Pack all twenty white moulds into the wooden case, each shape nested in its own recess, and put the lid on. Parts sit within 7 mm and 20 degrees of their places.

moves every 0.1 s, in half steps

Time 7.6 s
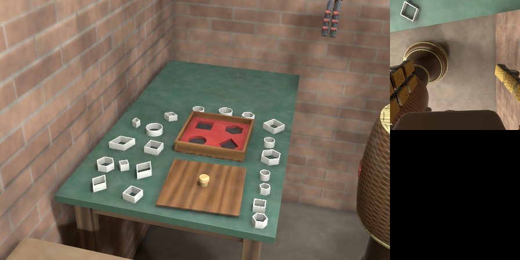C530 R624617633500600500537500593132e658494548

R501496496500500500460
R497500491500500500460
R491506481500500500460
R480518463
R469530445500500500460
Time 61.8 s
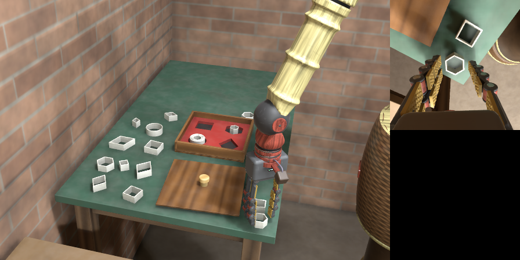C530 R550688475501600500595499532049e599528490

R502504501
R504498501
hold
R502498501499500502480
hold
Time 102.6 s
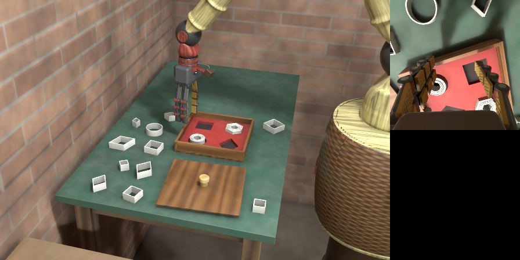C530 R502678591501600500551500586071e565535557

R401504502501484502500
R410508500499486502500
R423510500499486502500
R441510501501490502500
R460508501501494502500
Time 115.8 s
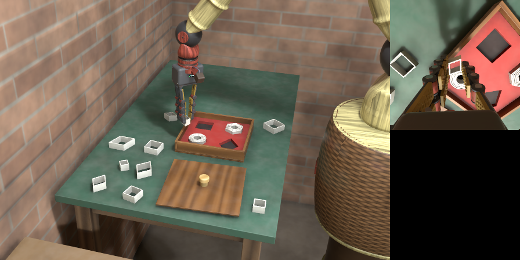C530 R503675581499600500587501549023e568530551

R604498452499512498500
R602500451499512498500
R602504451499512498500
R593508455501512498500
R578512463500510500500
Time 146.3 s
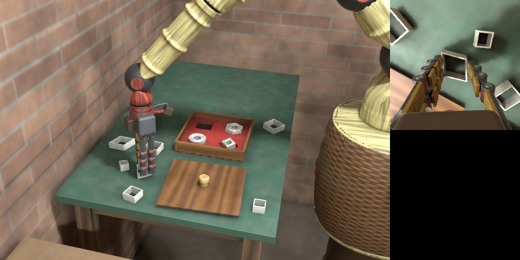C530 R469689530500600500456500590043e547548524

R513440506500498500500
R529426515500496500500
R560440530500492500500
R587466545501492498500
R599486553499492498500
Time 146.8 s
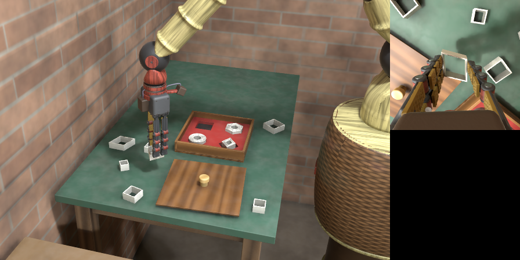C530 R481676536499600500452499587043e557533527

R599494553499490498500
R601498553501490498500
R601498553502490499500
R601496551501492498500
R601498551501492498500
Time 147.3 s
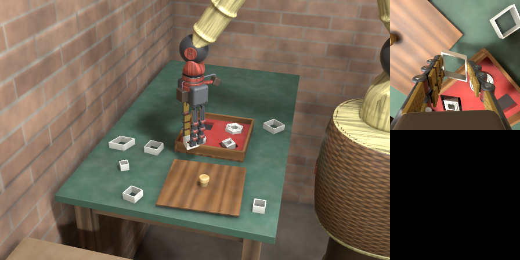C530 R507675550499600500444500583043e571523535

R601500553501490498500
R598504550501490498500
R587508545501492498500
R574512539501494498500
R552510528
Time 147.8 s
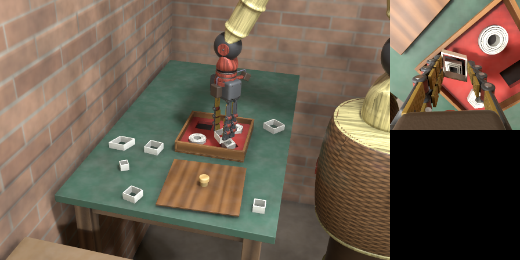C530 R531678563500600499438500578043e581519542

R532506518502498501500
R517504507
hold
R502496499501498498500
R502496501
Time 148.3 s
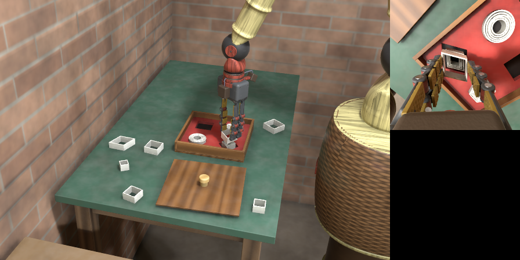C530 R535679565500600500437500577043e583519543

R502496501500500500500
R502498501
R502502501
R502506501
R502508501
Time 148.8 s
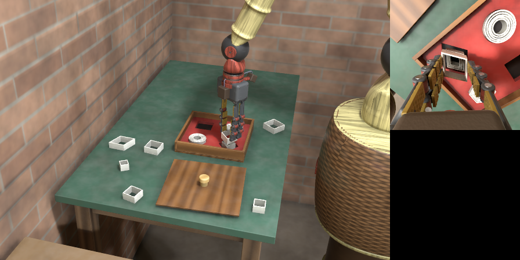C530 R535680565500600500437500577043e582519544

R500508500
R502506501
R502506501
R502508501
R502508501
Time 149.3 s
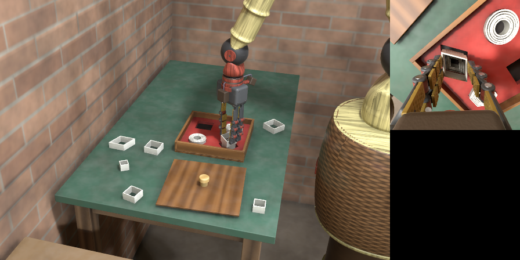C530 R535683565500600500437500577043e580521544

R502508501
R504508499
R504508499
R502506501
R502506501
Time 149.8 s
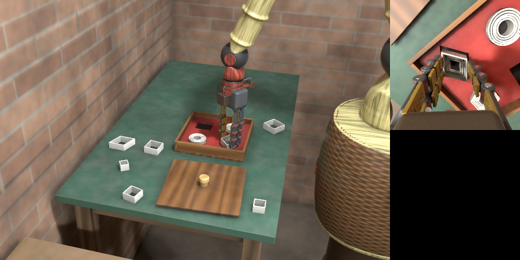C530 R535686565500600500437500577043e579523545

R502508501
R502508501
R502506501
R502502501
R502500501
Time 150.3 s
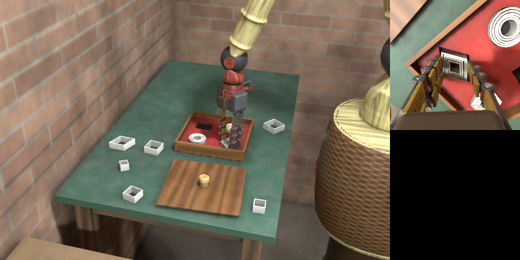C530 R535688565500600500437500577043e578525546

hold
hold
R502498499500500500510
R502498499500500500506
hold
hold
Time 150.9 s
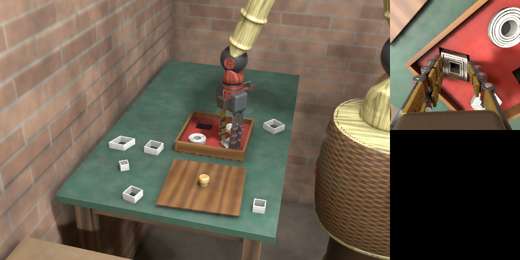C530 R535688565500600501437500577043e577525546

hold
hold
R501488502
R501474502
R489460501499506502515
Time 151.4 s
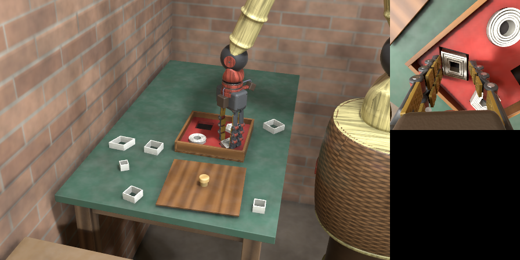C530 R535686565500600500437500577049e579524545

R466450500500518500500
R437454502500528500500
R410474506500532500500
R398492505498534499500
R392496505498534499500
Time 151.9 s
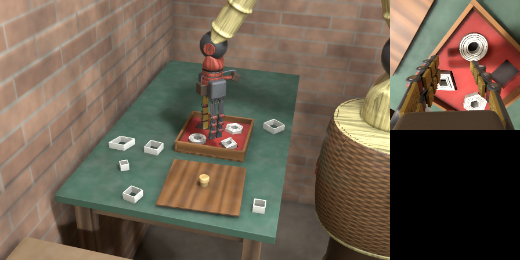C530 R517678566500600500457500590060e574524543

R392496505499534502500
R394496504501534502500
R396496504501536502500
R394496506499536502500
R394496506499534502500
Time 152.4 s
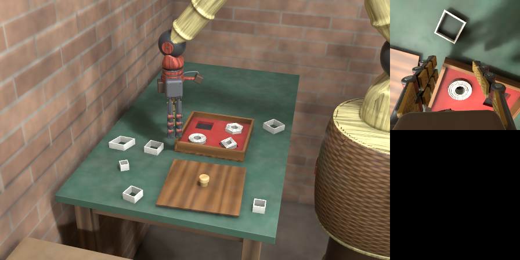C530 R487678567501600500489500599064e559536543

R394498506501534502500
R394500506501534502500
R396504506501534502500
R404508507501532504500
R417512504499528504500
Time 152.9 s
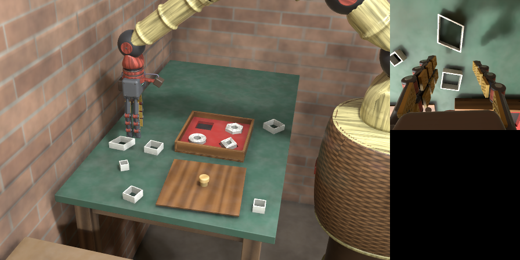C530 R458680568501600500521500598064e545554544

R437510502499520504500
R460508502501512502500
R480504502501506502500
hold
R502498501
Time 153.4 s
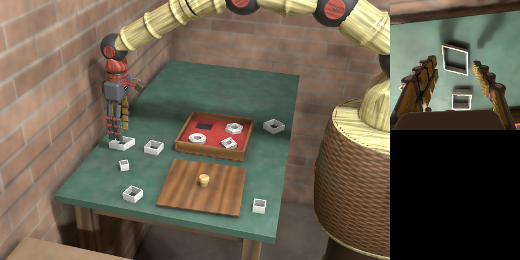C530 R447682568501600500532500595064e539565544

hold
hold
R503504503
R503512503
R504522501
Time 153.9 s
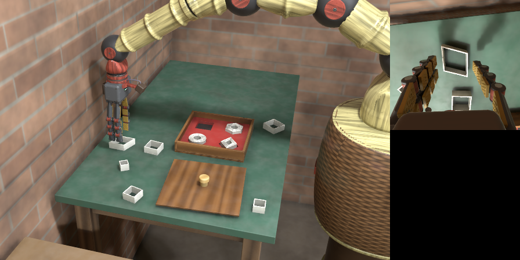C530 R447683568500600500531500595064e539567544

R504528501
R504526501
R504516501
R502504501
hold
